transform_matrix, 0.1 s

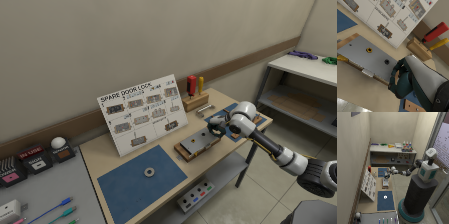R 486 -349 852, -2 3 -100, 96 -27 -3, 0, tips 17 36 106, 19 54 108, 6 45 64, -10 42 57, -22 41 52. Base. Camera 288 238 1452, 51 -60 -61, -77 -63 -3
matrix: 0.267 0.963 -0.020 0.486 0.963 -0.267 0.026 -0.349 0.020 -0.027 -0.999 0.852; gripper: 0.000; thumb: 0.017 0.036 0.106; index: 0.019 0.054 0.108; middle: 0.006 0.045 0.064; ring: -0.010 0.042 0.057; little: -0.022 0.041 0.052
base: 0.000 0.000 0.000

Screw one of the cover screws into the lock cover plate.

matrix: 0.267 0.963 -0.021 0.485 0.963 -0.267 0.026 -0.349 0.020 -0.027 -0.999 0.852; thumb: 0.018 0.040 0.104; index: 0.020 0.051 0.107; ring: -0.011 0.042 0.057; little: -0.021 0.040 0.053
